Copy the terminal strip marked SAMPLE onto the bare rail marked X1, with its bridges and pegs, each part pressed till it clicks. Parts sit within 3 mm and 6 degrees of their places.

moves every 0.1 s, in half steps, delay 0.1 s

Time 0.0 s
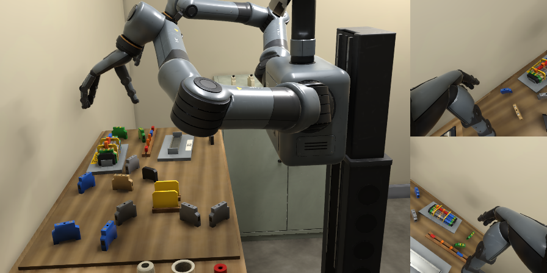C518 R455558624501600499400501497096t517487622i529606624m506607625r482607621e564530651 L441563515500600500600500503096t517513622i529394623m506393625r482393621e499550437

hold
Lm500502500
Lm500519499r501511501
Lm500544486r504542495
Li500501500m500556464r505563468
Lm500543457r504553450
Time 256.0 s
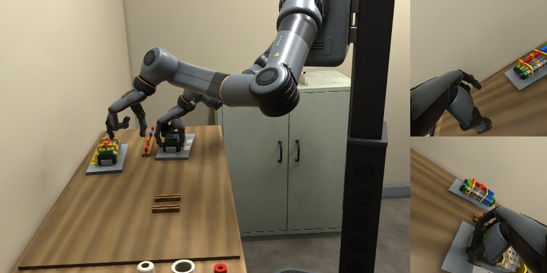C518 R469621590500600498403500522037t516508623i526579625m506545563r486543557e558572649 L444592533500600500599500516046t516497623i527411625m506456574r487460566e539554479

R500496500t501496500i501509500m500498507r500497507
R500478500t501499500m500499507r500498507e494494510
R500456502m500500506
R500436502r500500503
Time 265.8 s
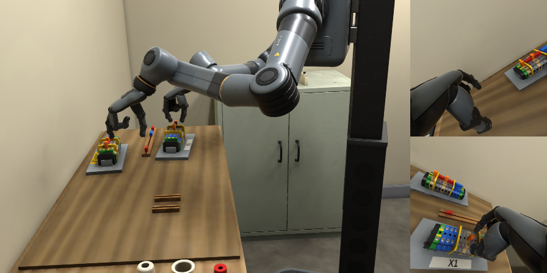C518 R474606612500600502410499543013t517526623i525567625m506544575r487540566e563571662 L444592533500600500599500516046t516497623i527411625m506456574r487460566e539554479

R510506500
R504508502
R500510500
R500512500
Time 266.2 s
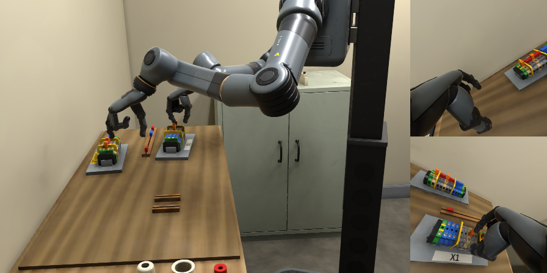C518 R476607612500600502410499543013t517526623i525567625m506544575r487540566e565572663 L444592533500600500599500516046t516497623i527411625m506456574r487460566e539554479

R502514500
R504520500
R506524500
R506528498i500501501
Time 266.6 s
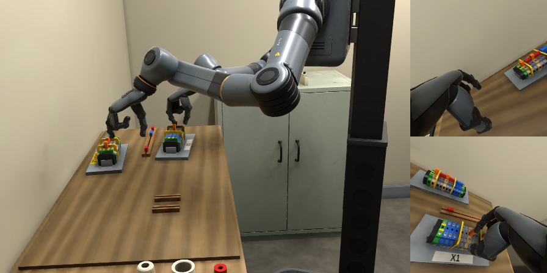C518 R476608611498600502410497543013t517526623i525567624m506544575r487540566e565572662 L445592533499600500599501516046t516497623i527411625m506456574r487460566e539554479

hold
hold
R504516498t500493500i501508501
R502502502i501510501
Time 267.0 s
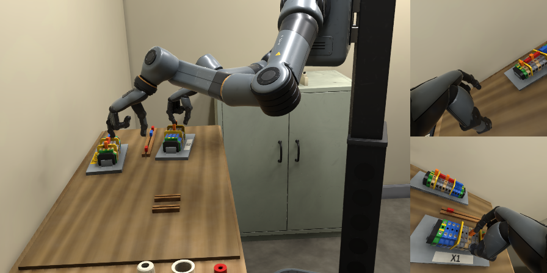C518 R476608611497600502410496543014t517525623i525567625m506544575r487540566e566572663 L445592533499600500599501516046t516497623i527411625m506456574r487460566e539554479

R492484514500498494500i501510501
R476466534i501509500
R457466560498496498500i500501500e484476532
R445482581i500497499e486472540
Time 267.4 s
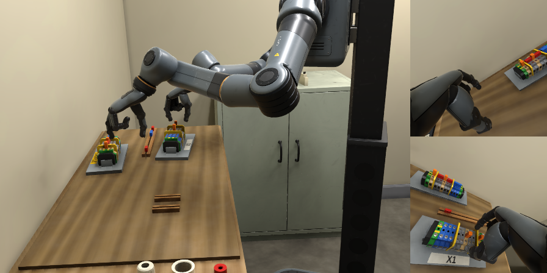C518 R473604616499600501409499542025t517519623i526578625m506544575r487540566e563570666 L444592533500600500599500516046t516497623i527411625m506456574r487460566e539554479

R439498593498494500500
R437508595500494500500 L500500502
R437518593500496500500i500499500
R439526589498496500500
